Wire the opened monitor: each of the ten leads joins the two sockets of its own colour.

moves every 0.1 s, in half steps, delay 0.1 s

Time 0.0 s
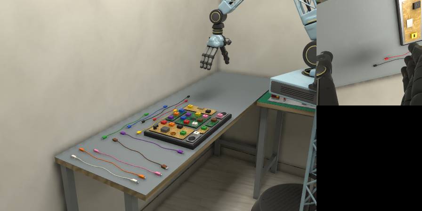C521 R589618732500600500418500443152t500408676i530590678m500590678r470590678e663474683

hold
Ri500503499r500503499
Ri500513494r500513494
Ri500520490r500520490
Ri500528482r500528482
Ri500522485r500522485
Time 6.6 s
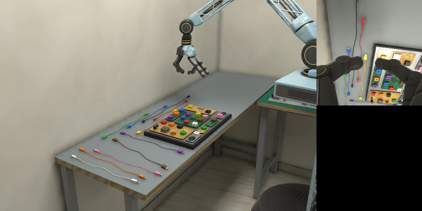C521 R542632726500600500586500449022t500476658i530624657m500522660r470624657e639502710

R526500540500506500500 B500500518
R526500540500506500500 B500500518
R525500542500508500500 B500500519
R527500541500508500500 B500500519
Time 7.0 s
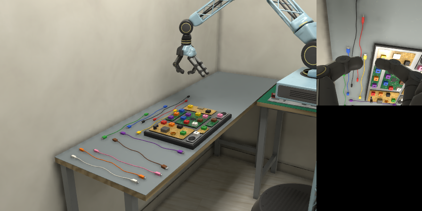C521 R542632726500600500586500450022t500476658i530624657m500522660r470624657e639501709

R527500541500508500500 B500500520
R528500543500508500500 B500500520
R528498543502508499500 B500500521
R528498545502508499500 B500500521
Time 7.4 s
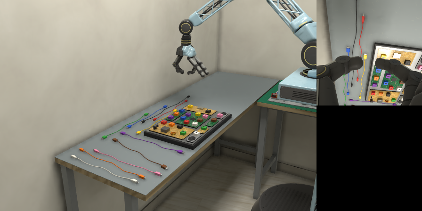C521 R542632725500600500586500450022t500476658i530624657m500522660r470624657e638501708

R530500545500508500500 B500500521
R531500548500508500500 B500500521
R532500550500508500500 B500500522
R530500549500508500500 B500500523
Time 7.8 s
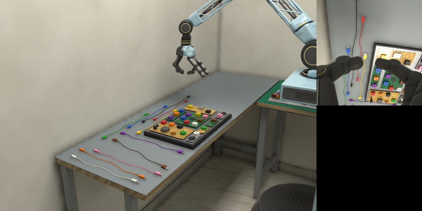C521 R542632725500600500587500450022t500476658i530624657m500522660r470624657e638500706

R530500549500508500500 B500500523
R533500552500510500500 B500500523
R535498553500510500500 B500500523
R535500552500510500500 B500500523
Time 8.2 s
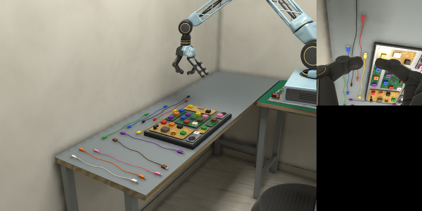C521 R541632725500600500587500450022t500476658i530624657m500522660r470624657e637500705

R533500552500508500500 B500500523
R533500552500508500500 B500500524
R533500554500510500500 B500500525
R533500554502510499500 B500500525
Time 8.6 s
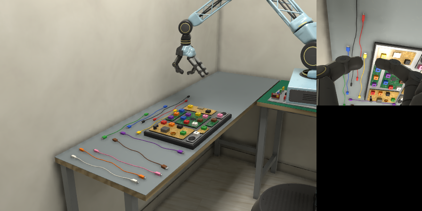C521 R541631724500600499587500451022t500476658i530624657m500522660r470624657e637500704

R533500554502510499500 B500500525
R537500557500510500500 B500500525
R537500557500510500500 B500500525
R537500559500510500500 B500500525
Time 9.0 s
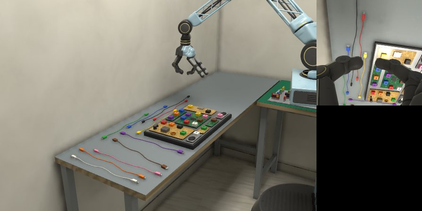C521 R541632724500600500587500450022t500476658i530624657m500522660r470624657e636499702

R536500555500510500500e521496512 B500500525
R537500557500510500500 B500500525
R537498557500510500500 B500500526
R537500559500510500500 B500500526
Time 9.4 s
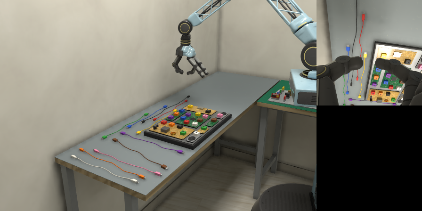C521 R541632724500600500587500451022t500476658i530624657m500522660r470624657e635499700

R537500557500510500500 B500500526
R537500559502510499500 B500500526
R537498559502510499500 B500500526
R537498559500510500500 B500500526
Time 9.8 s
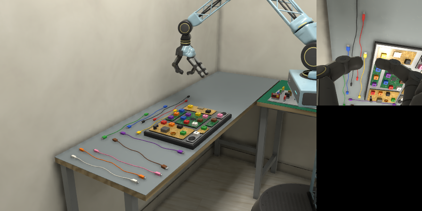C521 R541632724500600500587500451022t500476658i530624657m500522660r470624657e634499698

R537500559500510500500 B500500527
R538500561500510500500 B500500527
R537500559500510500500 B500500526
R538500561500512500500 B500500526
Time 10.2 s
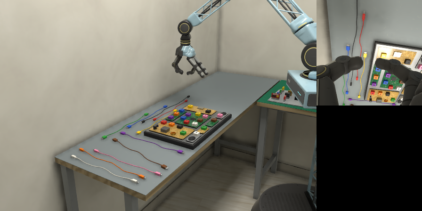C521 R541632723500600500587500451022t500476658i530624657m500522660r470624657e634499696

R538500561500512500500 B500500526
R537500559500510500500 B500500526
R540500560502510499500 B500500526
R540500560502510499500 B500500527
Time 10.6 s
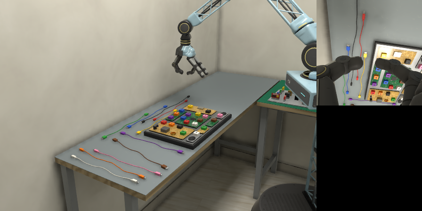C521 R541632724500600500587500451022t500476658i530624657m500522660r470624657e634498695

R537498557500510500500 B500500527
R537498559500510500500 B500500526
R538500561500510500500 B500500526
R538500561500512500500 B500500526
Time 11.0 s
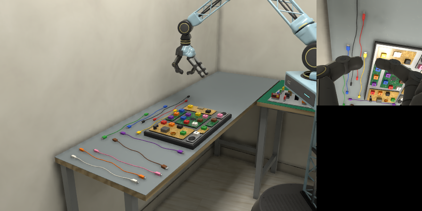C521 R541631724500600500587500451022t500476658i530624657m500522660r470624657e633498694

R537500559500512500500 B500500526
R537500559499510498500 B500500525
R537500559499510498500 B500500525
R537500559500510500500 B500500525
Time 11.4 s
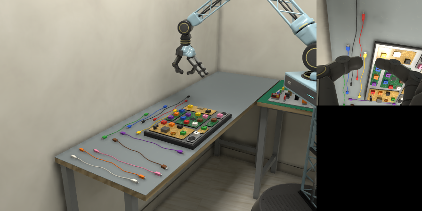C521 R541632724500600499587499451022t500476658i530624657m500522660r470624657e633499692

R537500557502510499500 B500500526
R537500557502510499500 B500500525
R534500556500510500500 B500500525
R537500559500510500500 B500500524
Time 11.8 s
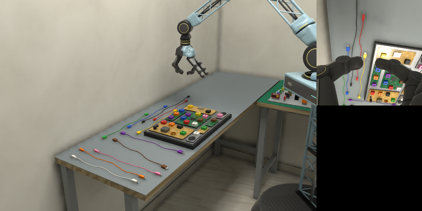C521 R541632724500600500587500451022t500476658i530624657m500522660r470624657e632499691

R537500557500510500500 B500500525
R536500555500510500500 B500500524
R536500555500510500500 B500500524
R536500555500510500500 B500500523
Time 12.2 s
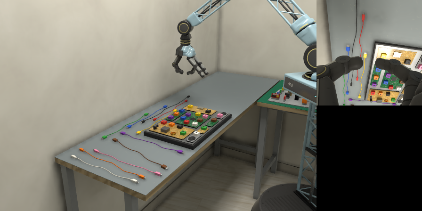C521 R541632724500600500587500450022t500476658i530624657m500522660r470624657e632499690

R535498553500510500500 B500500524
R533498552500508500500 B500500523
R533500552502508499500 B500500523
R533500554502510499500 B500500522
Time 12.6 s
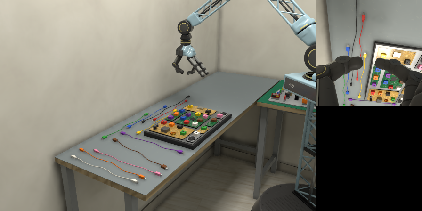C521 R541632724500600500587500451022t500476658i530624657m500522660r470624657e632499688

R533500552500510500500 B500500522
R533500552500510500500 B500500522
R532500550500508500500 B500500522
R531500548500508500500 B500500521
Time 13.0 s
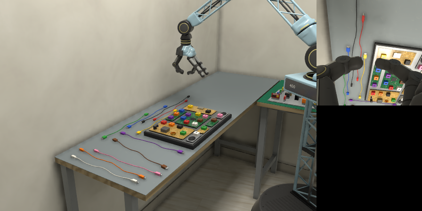C521 R541632725500600500587500450022t500476658i530624657m500522660r470624657e631500687

R531500548500508500500 B500500520
R532500550500508500500 B500500520
R529500547500508500500 B500500520
R528500545500508500500 B500500520
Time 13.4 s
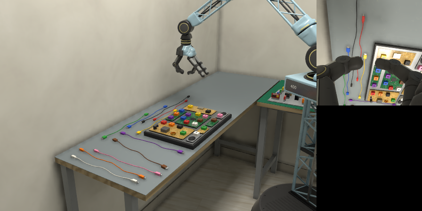C521 R542632725500600500587500450022t500476658i530624657m500522660r470624657e632500687

R528500543500508500500 B500500519
R530498545502508499500 B500500519
R530498545502508499500 B500500518
R527498541500508500500 B500500518
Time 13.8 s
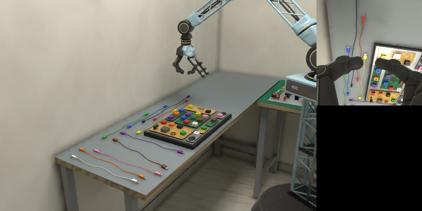C521 R542631726500600500587500450022t500476658i530624657m500522660r470624657e631500685

R527500541500508500500 B500500517
R524500540500508500500 B500500517
R524500540500506500500 B500500516
R524500540500506500500e518504521 B500500516
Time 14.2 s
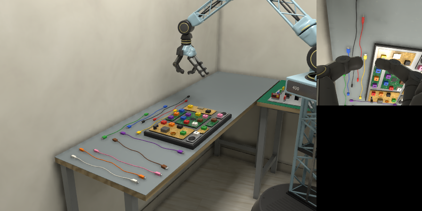C521 R542631726500600500586500449022t500476658i530624657m500522660r470624657e631500685

R526500538500506500500e520502521 B500500515
R524500534500506500500e517502518 B500500515
R522498533500506500500e513502514 B500500514
R522500535500506500500e513502514 B500500514
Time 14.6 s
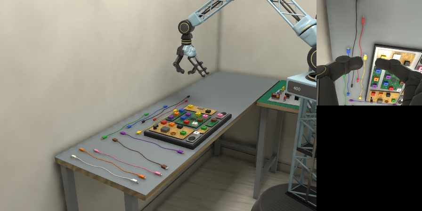C521 R543632726500600500586500450022t500476658i530624657m500522660r470624657e632501686

R522500533500506500500e513502513 B500500513
R521500531500506500500e513502513 B500500513
R519498530502506499500e513500513 B500500512
R519498530502506499500e511500513 B500500512
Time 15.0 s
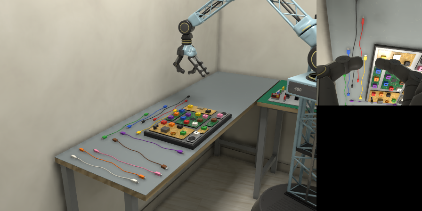C521 R543632727500600500586500449022t500476658i530624657m500522660r470624657e633502686

R518500528500506500500e510502511 B500500511
R517500526 B500500511
R517500526500504500500 B500500510
R517498524500504500500 B500500510
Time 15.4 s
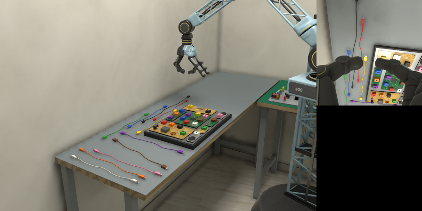C521 R543632728500600500586500449022t500476658i530624657m500522660r470624657e633502686

R517500524500504500500 B500500509
R514500523500504500500 B500500508
R513500521500504500500 B500500507
R513500519500504500500 B500500507
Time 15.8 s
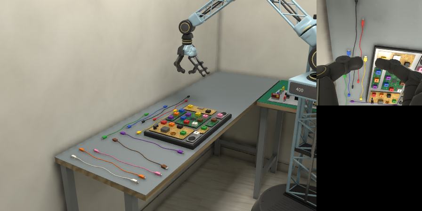C521 R544632729500600500586500448022t500476658i530624657m500522660r470624657e633502686

R512500517 B500500507
R510498516500502500500 B500500506
R509498514500502500500 B500500505
R509500514500502500500 B500500505
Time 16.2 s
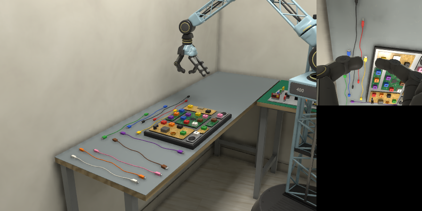C521 R544631729500600500586500448022t500476658i530624657m500522660r470624657e633502686

R508500512500502500500 B500500504
R508500510500502500500e507502508 B500500504
R507500508500502500500e507502508
R506500506500502500500e504500505 B500500502
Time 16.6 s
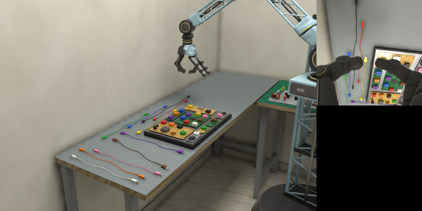C521 R544632730500600500585500448022t500476658i530624657m500522660r470624657e634502686

R504500507e503500503 B500500502
R504500507e503500503
R504500505500502500500e503500501
R503500503e503500501
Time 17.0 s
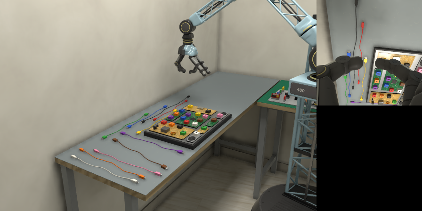C521 R545632730500600500585500448022t500476658i530624657m500522660r470624657e634503686

R503500503
hold
hold
hold
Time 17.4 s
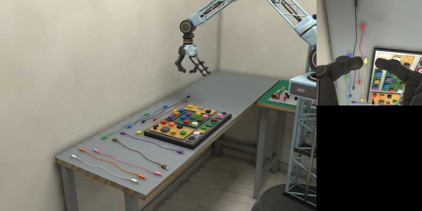C521 R545632731500600500585500447022t500476658i530624657m500522660r470624657e634503687

hold
R500498500
Re506508500
Re510516499
R502498499e511520496
Re513520494
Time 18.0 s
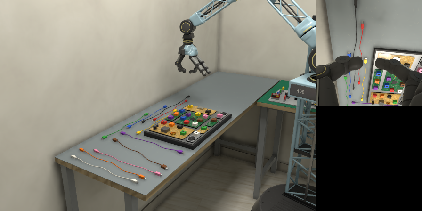C521 R545632731500600500585500447022t500476658i530624657m500522660r470624657e636505687

Re513524494
R500500500e511526494
Re509522497
R500500500e508518497
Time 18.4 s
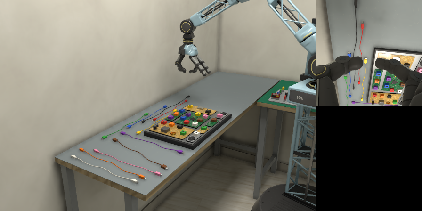C521 R545632731500600500585500447022t500476658i530624657m500522660r470624657e638510685

R500500500e506512498
hold
hold
hold
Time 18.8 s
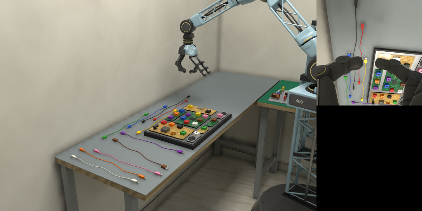C521 R545631731500600500585500447022t500476658i530624657m500522660r470624657e639512685

hold
hold
R496504493500510500500
R488510485500522500500
R475520471500542500500
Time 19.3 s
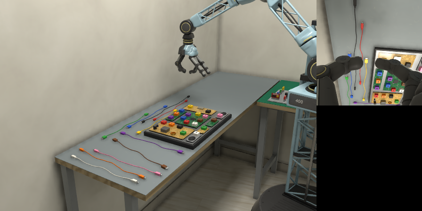C521 R544633730500600499581500441022t500476658i530624657m500522660r470624657e638512684

R466528463500558500500
R457532454500570500500
R455536448500578500500
R454538446500582500500
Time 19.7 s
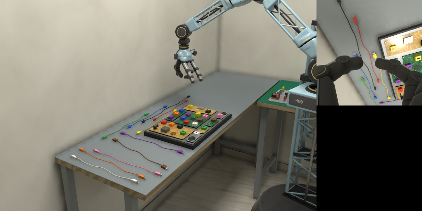C521 R536639720500600499542499409022t500476658i530624657m500522660r470624657e628514677

R454538446500582500500
R452536447501582502500
R453536449501582502500
R452538447500582500500
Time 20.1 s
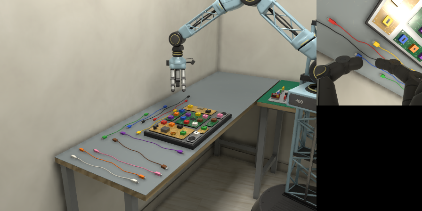C521 R526647709500600500483500402022t500476658i530624657m500522660r470624657e617518668

R452540447500584500500
R451538445500584500500
R453538444501584502500
R453538444501586502500
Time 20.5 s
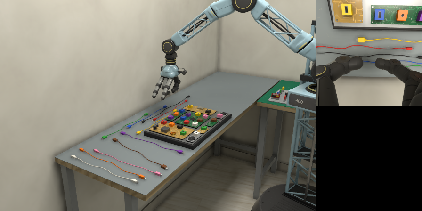C521 R516656698500600500428500430022t500476658i530624657m500522660r470624657e605524657

R456540441500586500500
R458540438498584501500
R462540439499584503500
R460540440501586502500
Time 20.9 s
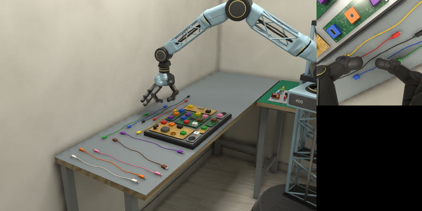C521 R507664685500600500401500487022t500476658i530624657m500522660r470624657e595531644

R455540444500586500500
R451544449500582500500
R454540465500568500500
R462536475501550502500
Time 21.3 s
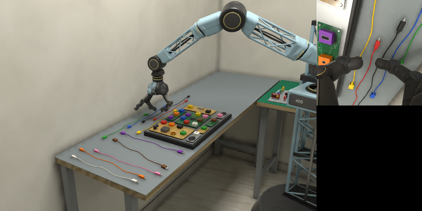C521 R498673674501600500410501544022t500476658i530624657m500522660r470624657e587543633

R476528487501530502500
R489520493501514502500
R497508497
hold
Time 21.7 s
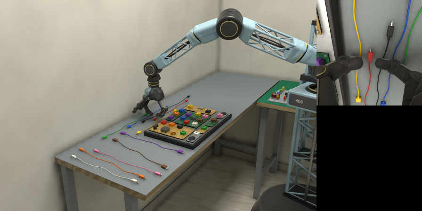C521 R494678672500600501418500557022t500476658i530624657m500522660r470624657e584548631

R500498500498500501500
hold
hold
R500500500
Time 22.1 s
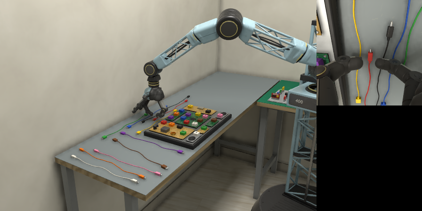C521 R494678672500600500418500557022t500476658i530624657m500522660r470624657e584547631

R501504502500502500500
R499506503
R499508503500502500500
R499510504
R499510504500502500500
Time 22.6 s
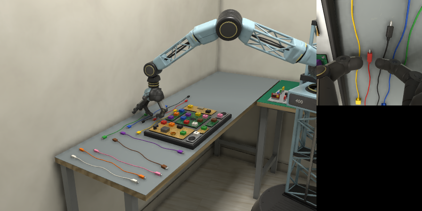C521 R494679673500600500418500558022t500476658i530624657m500522660r470624657e583549632

R499512503
R500512500
R502512499
R500510500
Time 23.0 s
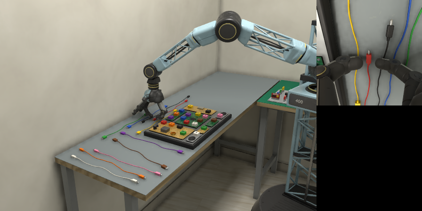C521 R494682673500600500419500559022t500476658i530624657m500522660r470624657e583551632

R500510500
R500512500
R500512500
R500500500
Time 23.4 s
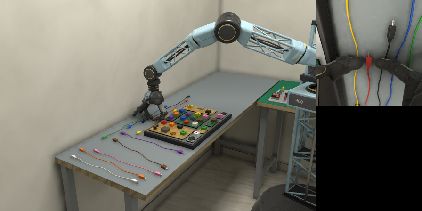C521 R494684673500600500419500559022t500476658i530624657m500522660r470624657e582552632

hold
R500500500
hold
Rt500499501
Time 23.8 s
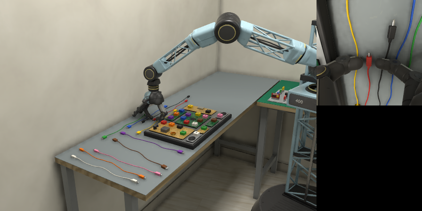C521 R494683673500600500419500559022t500476658i530624657m500522660r470624657e582552633

hold
Rt500500501m500499500
Rt500504500m500496500
Rt500505500m500495500
Rt500505500m500495500
Rt500499500m500495500
Rt500498500m500495500
